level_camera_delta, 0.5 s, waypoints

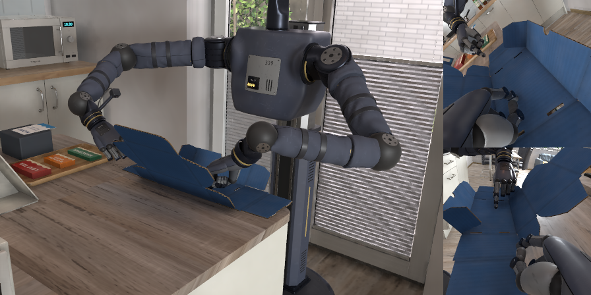R -261 479 1292, 47 87 16, 46 -8 -89, 0, tips 33 78 94, 28 109 121, 5 40 64, -10 37 58, -22 38 55. L 15 503 1099, -5 100 4, 79 7 -61, 0, tips 33 -78 95, 29 -110 121, 5 -40 64, -10 -38 58, -22 -38 54. Base. Camera 1379, 1 32 95, 100 -2 0

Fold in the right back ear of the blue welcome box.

R485515465513510492500t500500500i500500500m500500501r500500500l500500500 L503515498496500494500t501501501i496517505m500500500r500500500l500500500 B500500500
